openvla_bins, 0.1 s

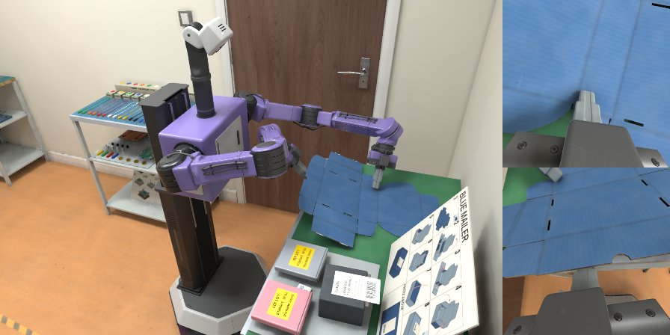R 208 28 1388, 68 70 22, -30 54 -79, 0. L 467 65 1373, -19 97 14, -97 -21 10, 0. Base. Camera 1641, -7 -83 -55

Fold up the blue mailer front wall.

137 117 117 128 128 128 0 128 128 128 128 128 128 0 128 128 128
